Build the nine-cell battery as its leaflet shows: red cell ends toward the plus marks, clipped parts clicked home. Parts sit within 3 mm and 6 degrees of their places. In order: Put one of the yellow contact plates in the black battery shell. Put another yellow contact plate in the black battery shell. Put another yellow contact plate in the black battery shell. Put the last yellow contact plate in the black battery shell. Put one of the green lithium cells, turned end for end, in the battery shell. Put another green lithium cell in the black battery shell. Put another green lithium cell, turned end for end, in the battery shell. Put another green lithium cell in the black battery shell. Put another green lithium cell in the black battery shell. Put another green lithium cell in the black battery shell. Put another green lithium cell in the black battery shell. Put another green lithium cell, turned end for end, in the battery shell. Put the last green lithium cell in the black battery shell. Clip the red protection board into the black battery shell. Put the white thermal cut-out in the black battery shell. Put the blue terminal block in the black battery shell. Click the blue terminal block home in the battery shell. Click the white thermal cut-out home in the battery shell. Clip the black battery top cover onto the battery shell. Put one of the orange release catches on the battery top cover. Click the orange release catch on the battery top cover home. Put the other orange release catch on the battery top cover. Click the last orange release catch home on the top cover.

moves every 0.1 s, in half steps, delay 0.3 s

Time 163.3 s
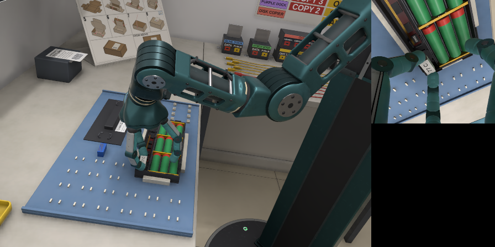C533 R492610380515599494552487415053t500478653i549528653m478513654e555565386

Rt500496501m497501499
hold
hold
Rm500500499
Rm502499499
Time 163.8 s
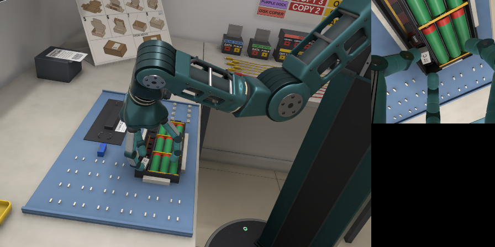C533 R492610380515599494552487415059t500472653i549528653m475514653e555565386

Rt500501500
hold
hold
R500488500
R500478500
R500484500
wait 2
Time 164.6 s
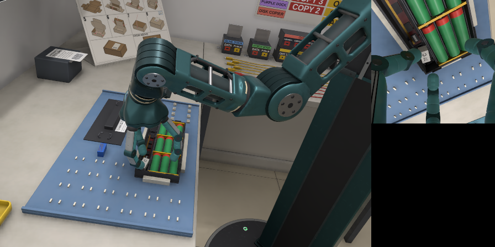C533 R492609380515599494552487415058t500472653i549528653m476514652e555565386

Rt500504501i494496500m503499501
hold
Rt500504501i494496500
Rt500506499i495497500m503498500
Rt500506499i495497500m503498500
Ri495497500m503498500
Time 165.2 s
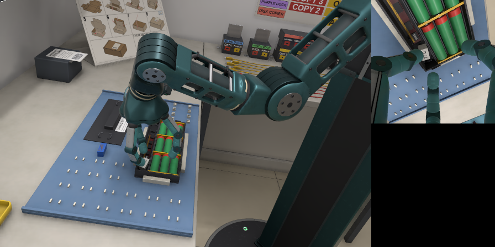C533 R492607380515599494552487415051t500476654i544525653m478513653e554565386

Ri495497500m503498500
Ri496497500m504498499
Ri496498500
Ri496498500
Ri496498500
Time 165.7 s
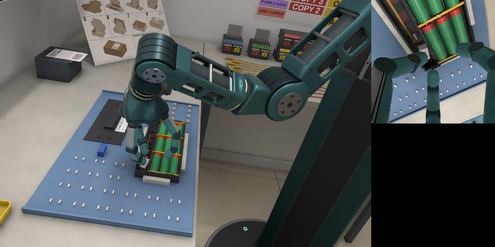C533 R492607380515599494552487415038t500482653i537522653m482511653e554565386

Ri496498500
R497500501i492496500
R479500508502500504500
R456500516503500506500i494497499
R433500523504502509500
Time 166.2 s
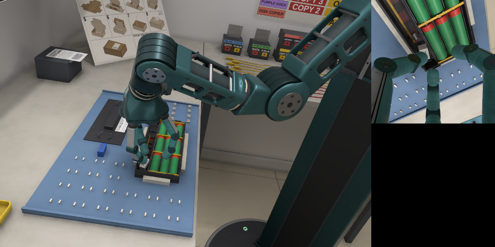C533 R492607380515599494552487415032t500482653i532518653m484509652e554565386

R417502530505502512500
R409502532504502514500
R414500531504502514500
R429500525505502512500
R448500518504502509500
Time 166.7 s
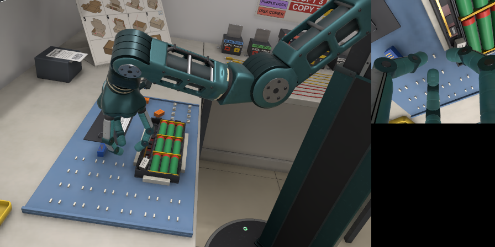C533 R476608386508600497552494415027t500482653i525515652m484509652e546558386

R472500509
hold
R499500502501500503500
hold
R504498498
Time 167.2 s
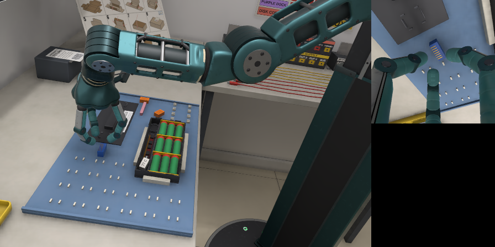C533 R462608391501600500551499414027t500482653i525515652m484509652e535547388

R521496489
R540494480
R562490469
R577486464
R582486460
